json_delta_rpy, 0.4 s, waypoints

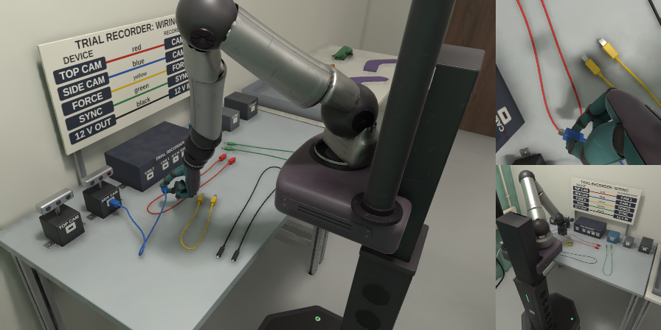R 498 107 878, 78 37 -50, -38 -35 -86, 1, tips 16 35 124, 16 58 125, 6 45 63, -10 43 56, -22 42 51. Base. Camera -123 731 1502, 42 -73 -54, -85 -52 3

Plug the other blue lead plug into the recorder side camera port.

{"arm": {"position": {"x": 49.2, "y": -44.5, "z": -8.0}, "rotation": {"roll": 20.3, "pitch": -8.9, "yaw": 16.2}, "grip": 0.00, "thumb": {"thumb_x": 1.5, "thumb_y": 17.7, "thumb_z": -7.1}, "index": {"index_x": 3.4, "index_y": -17.1, "index_z": -7.1}, "middle": {"middle_x": 0.0, "middle_y": 0.0, "middle_z": -0.2}, "ring": {"ring_x": -0.1, "ring_y": 0.3, "ring_z": -0.2}, "little": {"little_x": 0.4, "little_y": 0.0, "little_z": 0.0}}, "base": {"forward": 0.1, "left": 0.0, "turn_left": 0.0}}
